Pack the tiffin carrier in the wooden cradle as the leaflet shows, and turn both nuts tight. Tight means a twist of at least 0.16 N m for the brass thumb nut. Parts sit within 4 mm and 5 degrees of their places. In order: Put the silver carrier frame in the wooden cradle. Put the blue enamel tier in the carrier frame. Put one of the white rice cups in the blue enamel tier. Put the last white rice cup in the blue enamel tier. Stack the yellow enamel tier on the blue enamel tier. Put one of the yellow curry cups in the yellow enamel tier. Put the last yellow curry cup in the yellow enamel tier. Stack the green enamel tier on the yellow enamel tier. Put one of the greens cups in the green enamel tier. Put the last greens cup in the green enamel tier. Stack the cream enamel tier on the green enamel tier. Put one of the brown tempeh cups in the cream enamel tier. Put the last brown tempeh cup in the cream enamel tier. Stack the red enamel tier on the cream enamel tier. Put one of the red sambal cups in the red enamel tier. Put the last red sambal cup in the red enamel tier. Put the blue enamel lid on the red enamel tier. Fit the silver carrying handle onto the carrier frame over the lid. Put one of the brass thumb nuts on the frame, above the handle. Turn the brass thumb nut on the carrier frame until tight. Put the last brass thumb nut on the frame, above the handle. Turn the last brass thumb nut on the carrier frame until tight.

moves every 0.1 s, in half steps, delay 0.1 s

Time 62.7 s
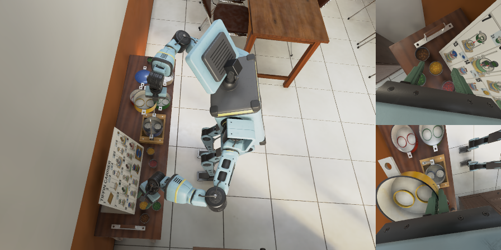C561 R480817459500600500600500495004e511765530 L469867330466588468432500573067e558797320

R545524486498504501500
R541534488500504500500e498504501
R526546492e495514498
R508550498e494518501
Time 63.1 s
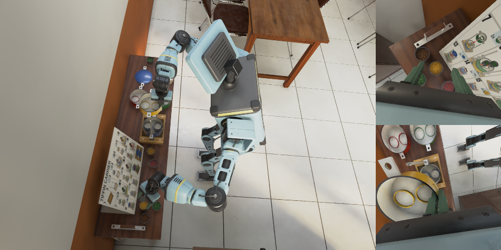C561 R489823456500600499600500492004e510766531 L469866330466588468432500573067e557796320

R500542500
R498528501498500501500
R500522500
R500518500
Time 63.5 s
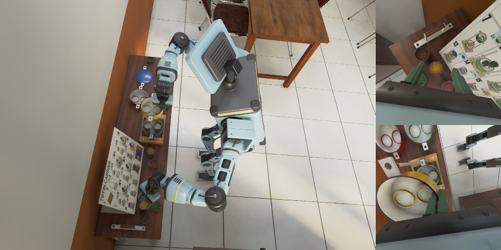C561 R490832456500600499600500492004e509770531 L469867330466588468432500573067e557797320

R500510500
hold
R500500500
hold
hold
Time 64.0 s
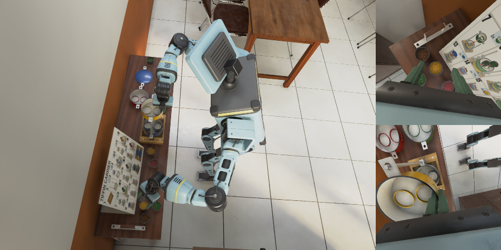C561 R490834456500600499600500492004e509771531 L469867330466588468432500573067e557797320

hold
R500524500
R500552500
R500576500e491536496
R500586500e492536493
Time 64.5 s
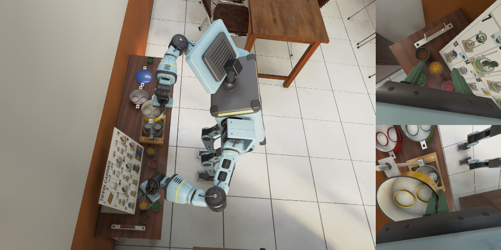C561 R490841456500600499600500492004e507776531 L469867330466588468432500573067e557797320

R500594500e492544493
R500592500e491550489
R502586499e493548492
R500572500e495540491
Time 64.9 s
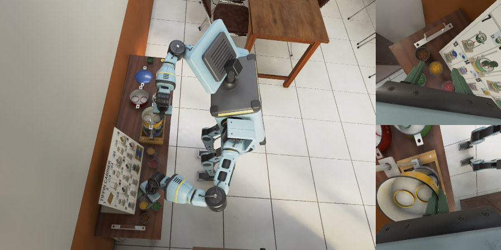C561 R490862456500600499600500492004e505786529 L469867330466588468432500573067e557797320

R500552500e498528492
R500536500e500520496
R500518500e500510500
Re500502500
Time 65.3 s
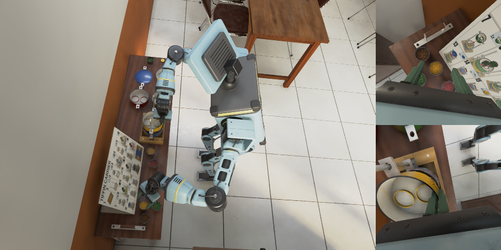C561 R490873456500600499600500492004e505791528 L469866330466588468432500573067e557797320

hold
hold
hold
hold
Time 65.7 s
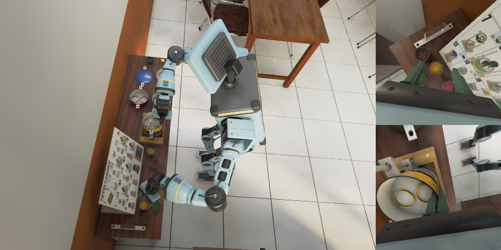C561 R490873456500600499600500492004e505791528 L469867330466588468432500573067e557797320

R500510500
R500520500
R500524500
R497518499
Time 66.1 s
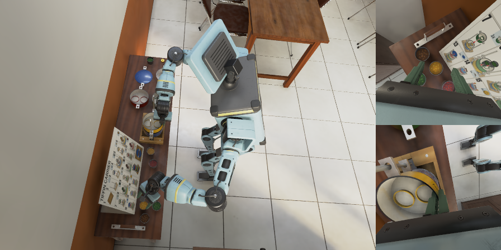C561 R490877456500600499600500492004e505794527 L469867330466588468432500573067e557797320

R497510499
R500504500
hold
hold
hold
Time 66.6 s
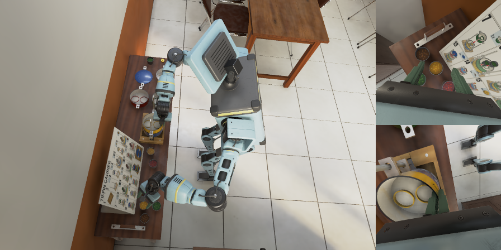C561 R490877456499600499600501492004e505794527 L469867330466588468432500573067e557796320

R500506500500500500520
hold
hold
hold
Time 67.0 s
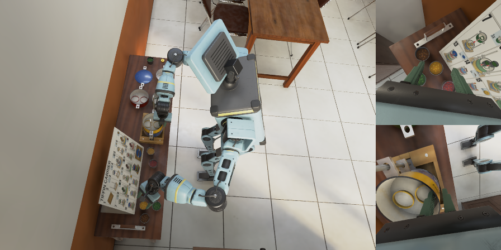C561 R490878456500600499600500492024e505795527 L469867330466588468432500573067e557797320

R501480502 L500510500
R501446502 L500528500
R506430499e501454506 L500546500
R516440500 L500558500
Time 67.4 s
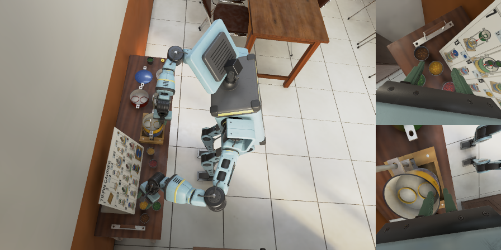C561 R490869456499600499600501492024e505789528 L469872330466588468432500573067e556798321

R532454512 L503556501
R550468536 L501540502
R549480562502498499500 L500522500
R528488585e515480579 L500508500
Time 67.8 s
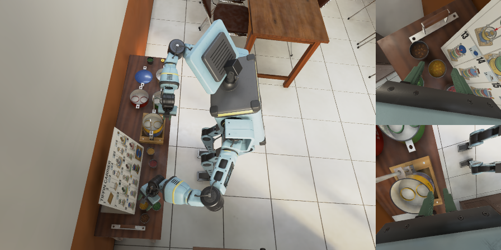C561 R500861466499600500600501493024e506783537 L469882330466588468432500573067e554800322

R508492599500500500504e523482593 L500502500500502500500
R503494602499500498500e529486596
R503494602
R505494603502498499500
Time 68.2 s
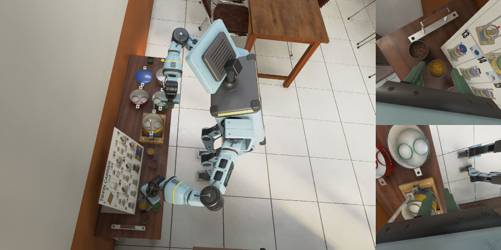C561 R501860485500600499600500493028e513780558 L469882330466588468433500574067e554800322

R503492602
R503494602
R502494600e560494581
R503494599
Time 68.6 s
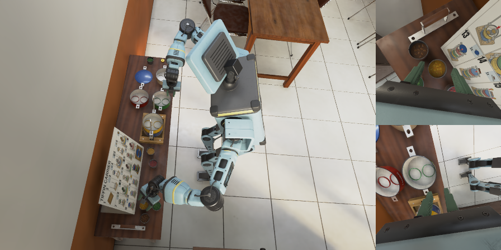C561 R501858508500600499600500494028e525779578 L469882330465588468433500574067e554800322

R502496597500498500500
R504506592
R501512571
R500522541
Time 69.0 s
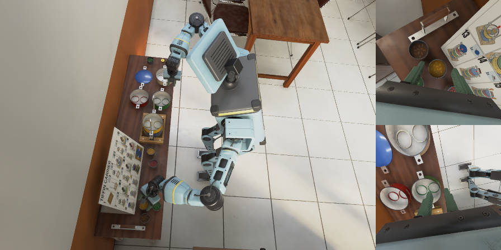C561 R502859527500600499600500495028e539782592 L469882330465588468433500574067e553800322

R499522519502500499500
hold
hold
hold
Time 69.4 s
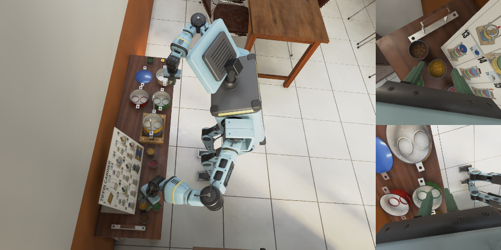C561 R502862529500600500600500495028e540784593 L469882330465588468433500574067e553800322

L500518500
L497538499
L497542499
L497532499
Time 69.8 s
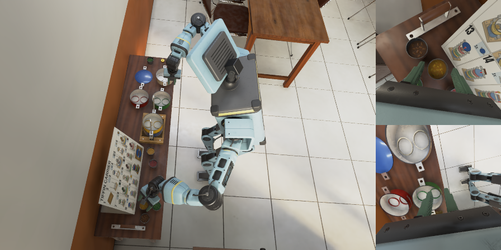C561 R502862529500600500600500495028e540784593 L468889330466588468433500574067e551802323

L498518501
hold
hold
L500500500500500500479
hold
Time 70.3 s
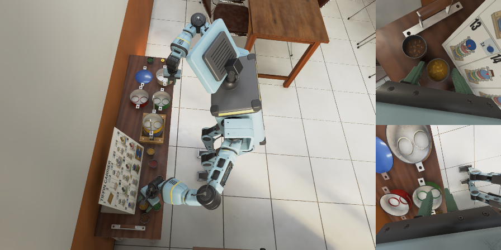C561 R502862529500600500600500495028e540784593 L468890330465588468433500574067e550802324

hold
hold
L500498500
L500486500
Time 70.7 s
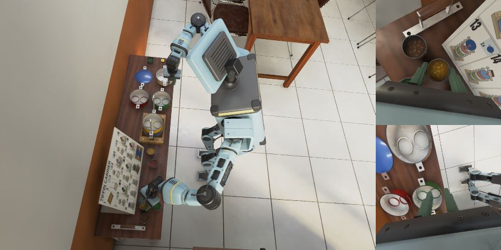C561 R502862529500600500600500495028e540784593 L468890330466588468433500574051e550802324

L501470502
L501454511
L502446524500502500500
L506446552500506500500
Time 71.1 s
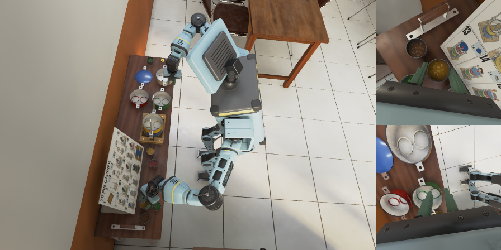C561 R502862529500600500600500495028e540784593 L469881333465588469433500574051e553800322

L509450577500510500500
L513462596500516500500e488486502
Re500494500 L513474603500520500500
R500500500 L514480605500518500500
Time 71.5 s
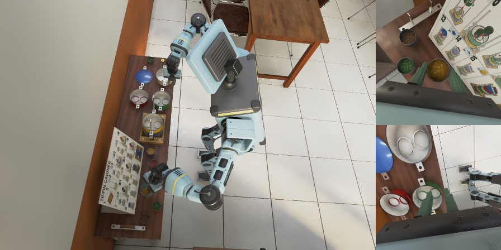C561 R502862529500600500600500495028e540784593 L472872355461588473443500582051e551797323

L513480608500516500500
L515486607502516499500
L513480608500516500500
L515482607500516500500
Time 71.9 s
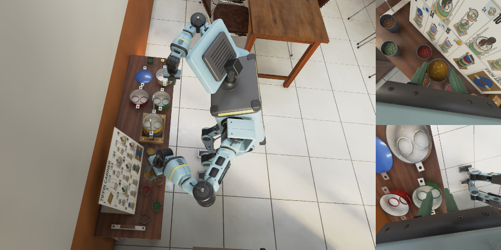C561 R502862529500600500600500495028e539783592 L475868378458588478454500589051e541797328

L515482607500516500500
L514482605502516499500
L513482608502516499500
L515482607500516500500e432494562
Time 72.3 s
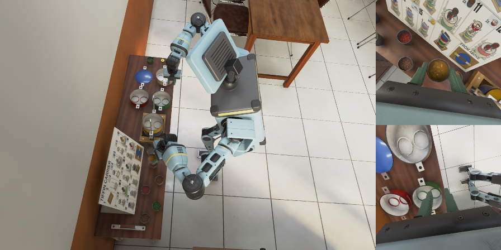C561 R502862529500600500600500495028e539783592 L478864402456588484465500594051e528798337

L515482607500516500500e434490565
L514482605500516500500
L513480608500516500500
L515482607500514500500
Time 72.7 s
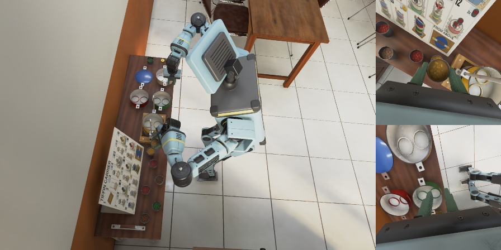C561 R502862529500600500600500495028e540783592 L482860425454588489476500597051e514796353

L513482608500516500500
L510482607500520500500e457490586
L505482605502522499500e465488584
L483486599502520499500
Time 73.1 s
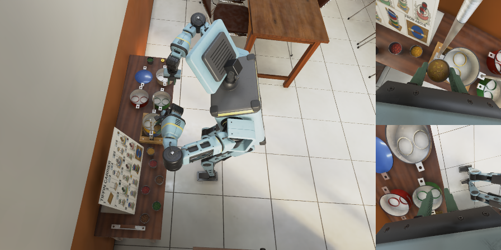C561 R502862529500600500600500495028e539783592 L483856448453588495490500600051e505795372

L457494586500516500500
L432506555501516502500
L421518522501516502500
L439528502501514502500
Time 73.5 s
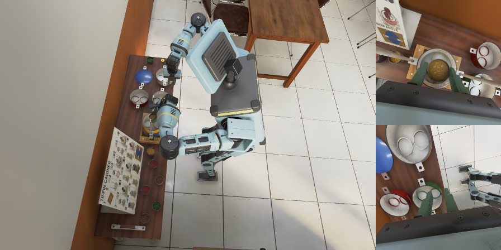C561 R502862529500600500600500495028e540783592 L471857459453588500500500600051e502796382

L469532497
L487520498500504500500
L496506500500502500500
hold
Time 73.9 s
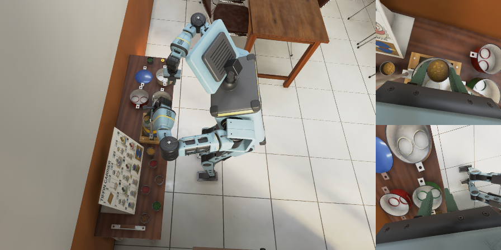C561 R502862529500600500600500495028e540783592 L467862459453588502505500600051e502798382

hold
L501500497
hold
hold
hold
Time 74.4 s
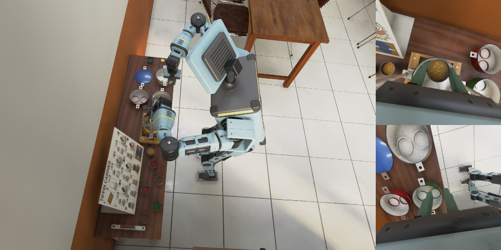C561 R502862529500600500600500495028e540783592 L467862458453588502505500600051e502798381

L500518500
L500536500
L501542502
L499536503
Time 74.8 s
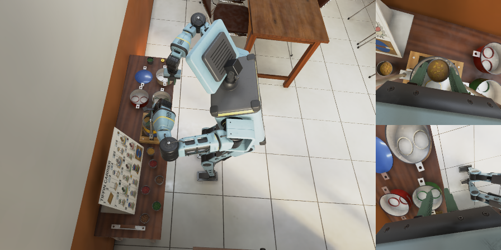C561 R502862529500600500600500495028e540783592 L467868459453588502504500600051e502802382

L500530500
L500524500
L500520500
L500518500
